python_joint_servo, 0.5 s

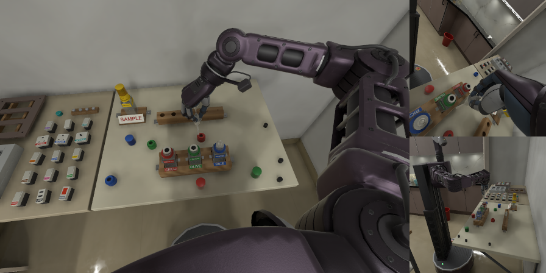R joints 83 54 -84 110 111 -65 -47, 424 -105 267, 1 -1 -100, -11 99 -1, 6, tips 12 29 104, 20 46 105, 5 50 105, -8 35 47, -18 35 42. Torso joints 773. Base. Head -19 58. Camera 116 -25 660, 51 -17 -84, -32 -95 0
arm.servo_j([1.444, 0.942, -1.464, 1.914, 1.942, -1.126, -0.812])
arm.gripper.move(0.006)
arm.move_thumb(0.012, 0.029, 0.104)
arm.move_index(0.020, 0.046, 0.105)
arm.move_middle(0.005, 0.050, 0.105)
arm.move_ring(-0.008, 0.035, 0.047)
arm.move_little(-0.018, 0.035, 0.042)
torso.move(0.773)
base.move(0.000, 0.000, 0.000)
head.move(-0.325, 1.004)

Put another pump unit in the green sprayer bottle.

arm.servo_j([1.400, 0.915, -1.517, 1.987, 1.890, -1.051, -0.805])
arm.gripper.move(0.000)
arm.move_thumb(0.014, 0.045, 0.098)
arm.move_index(0.018, 0.039, 0.102)
arm.move_middle(0.005, 0.042, 0.102)
arm.move_ring(-0.009, 0.035, 0.047)
arm.move_little(-0.018, 0.035, 0.043)
head.move(-0.323, 1.005)
